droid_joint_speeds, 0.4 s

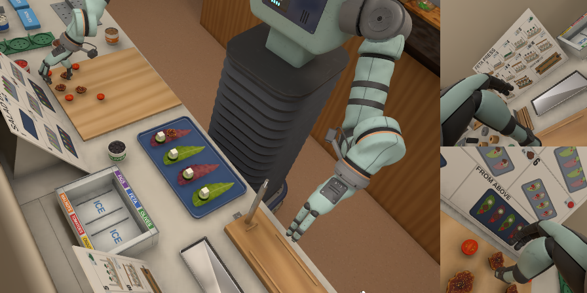R joints 60 65 -94 73 53 -34 88, 548 -441 59, 1 1 -100, 94 -34 0, 43, tips 13 12 104, 18 67 105, 4 67 105. L joints 34 27 24 102 73 -133 41, 506 401 286, 0 0 -100, -100 0 0, 81, tips 13 10 103, 18 -89 104, 3 -90 105. Torso joints 342. Base. Camera 963 445 908, -55 -34 -76, -68 71 17

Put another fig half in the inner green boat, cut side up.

[-0.13, -0.16, 0.04, -0.23, -0.13, 0.12, 0.01, 0.46, 0.000, 0.000, 0.000, 0.000, 0.000, 0.000, 0.000, 0.000, 0.000, 0.00, 0.00, 0.00, 0.00, 0.00, 0.00, 0.00, 0.00, 0.000, 0.000, 0.000, 0.000, 0.000, 0.000, 0.000, 0.000, 0.000, 0.000, 0.000, 0.000, 0.000]
